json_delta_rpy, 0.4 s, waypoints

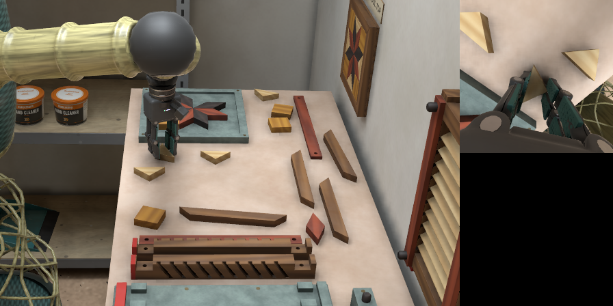R 542 -44 31, 0 0 -100, -95 -32 0, 33. Base. Camera 407 -1704 1005, 16 85 -51, 99 -16 4

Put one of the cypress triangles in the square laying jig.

{"arm": {"position": {"x": 0.7, "y": 1.4, "z": 20.5}, "rotation": {"roll": 0.0, "pitch": 0.0, "yaw": -1.3}, "grip": 0.26}}
